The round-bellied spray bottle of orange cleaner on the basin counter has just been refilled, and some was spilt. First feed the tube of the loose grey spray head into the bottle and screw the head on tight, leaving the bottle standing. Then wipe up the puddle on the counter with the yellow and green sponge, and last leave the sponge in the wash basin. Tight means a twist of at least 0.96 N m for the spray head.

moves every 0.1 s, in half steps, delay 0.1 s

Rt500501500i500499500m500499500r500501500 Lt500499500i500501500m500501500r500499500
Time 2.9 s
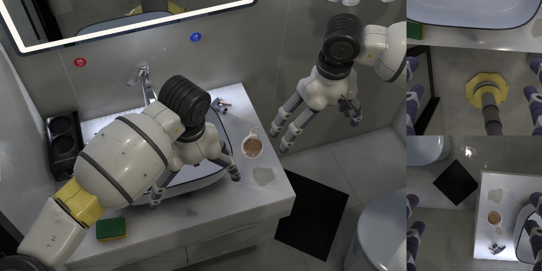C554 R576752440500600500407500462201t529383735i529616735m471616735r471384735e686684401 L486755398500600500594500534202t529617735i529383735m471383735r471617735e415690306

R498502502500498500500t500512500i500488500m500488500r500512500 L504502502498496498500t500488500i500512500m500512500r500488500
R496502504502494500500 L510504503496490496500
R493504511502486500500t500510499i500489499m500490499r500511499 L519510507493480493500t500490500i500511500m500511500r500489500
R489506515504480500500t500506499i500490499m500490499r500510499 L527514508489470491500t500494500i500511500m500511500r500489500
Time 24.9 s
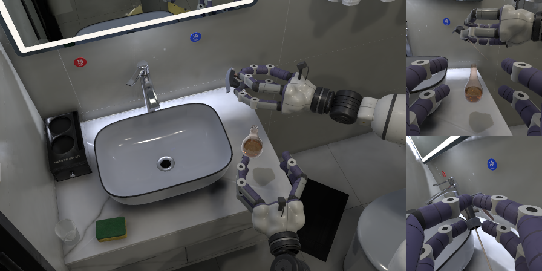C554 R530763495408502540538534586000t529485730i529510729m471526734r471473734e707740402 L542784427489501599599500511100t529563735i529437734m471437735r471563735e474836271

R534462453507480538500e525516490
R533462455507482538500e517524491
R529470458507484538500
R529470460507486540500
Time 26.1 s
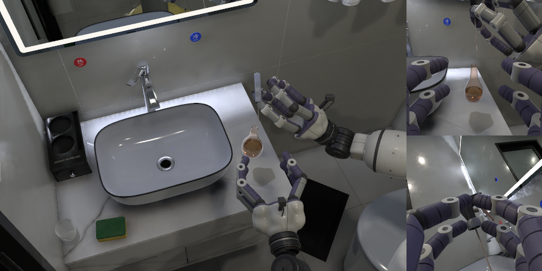C554 R543749471423438517493534594000t529485730i529510729m471526734r471473734e704765396 L542784427489501599599500511100t529563735i529437734m471437735r471563735e474836271

R500506494
R500502498
hold
hold
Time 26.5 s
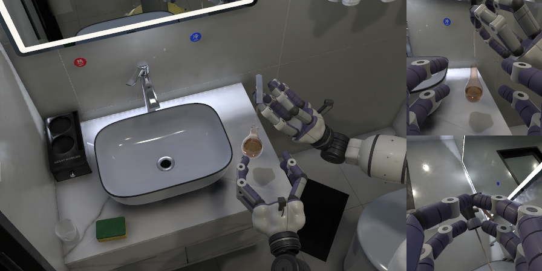C554 R544750470426435517491534594000t529485730i529510729m471526734r471473734e701769396 L542784427489500599599500511100t529563735i529437734m471437735r471563735e474836271

hold
hold
hold
hold
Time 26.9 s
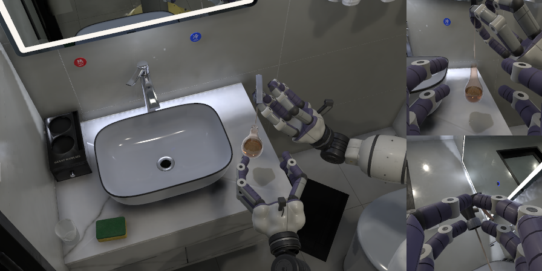C554 R543750470426435517491534594000t529485730i529510729m471526734r471473734e701769396 L542784427489500599599500511100t529563735i529437734m471437735r471563735e474836271

hold
hold
hold
hold
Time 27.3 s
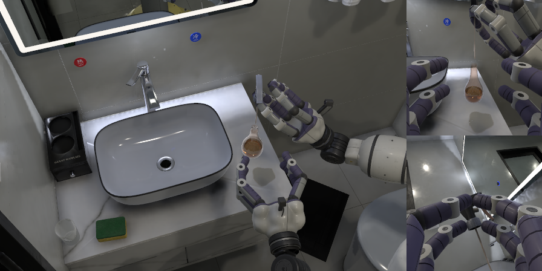C554 R543750470426435517491534594000t529485730i529510729m471526734r471473734e701769396 L542784427489500599599500511100t529563735i529437734m471437735r471563735e474836271

hold
hold
hold
hold
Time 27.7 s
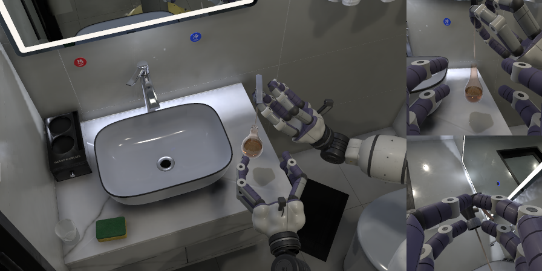C554 R543750470426435517491534594000t529485730i529510729m471526734r471473734e701769396 L542784427489500599599500511100t529563735i529437734m471437735r471563735e474836271

hold
hold
hold
hold
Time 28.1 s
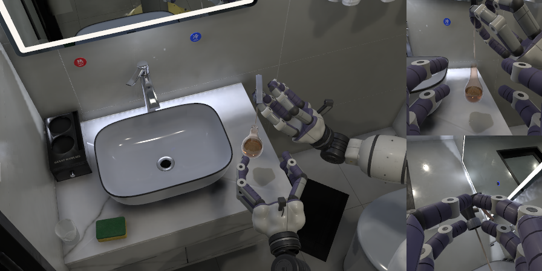C554 R543750470426435517491534594000t529485730i529510729m471526734r471473734e701769396 L542784427489500599599500511100t529563735i529437734m471437735r471563735e474836271

hold
hold
hold
hold
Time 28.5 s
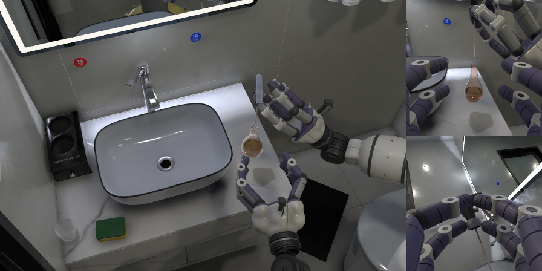C554 R543750470426435517491534594000t529485730i529510729m471526734r471473734e701769396 L542784427489500599599500511100t529563735i529437734m471437735r471563735e474836271

hold
hold
hold
hold
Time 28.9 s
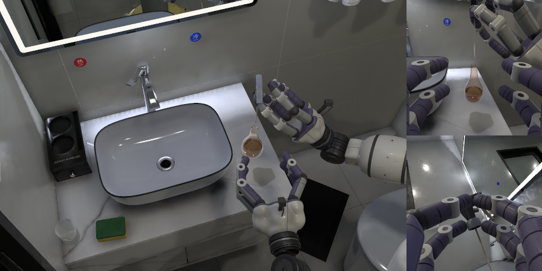C554 R543750470426435517491534594000t529485730i529510729m471526734r471473734e701769396 L542784427489500599599500511100t529563735i529437734m471437735r471563735e474836271

hold
hold
hold
hold
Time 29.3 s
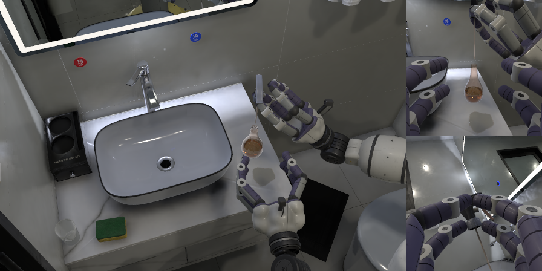C554 R543750470426435517491534594000t529485730i529510729m471526734r471473734e701769396 L542784427489500599599500511100t529563735i529437734m471437735r471563735e474836271

hold
hold
hold
hold
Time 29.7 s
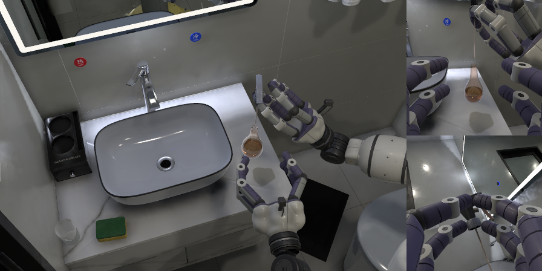C554 R543750470426435517491534594000t529485730i529510729m471526734r471473734e701769396 L542784427489500599599500511100t529563735i529437734m471437735r471563735e474836271

hold
hold
hold
hold
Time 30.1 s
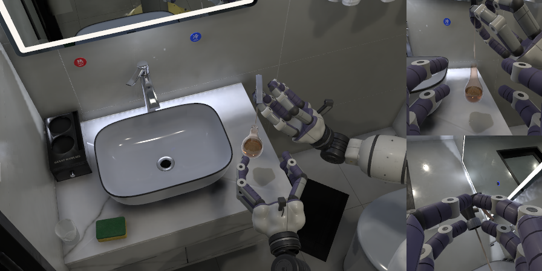C554 R543750470426435517491534594000t529485730i529510729m471526734r471473734e701769396 L542784427489500599599500511100t529563735i529437734m471437735r471563735e474836271

hold
hold
hold
hold
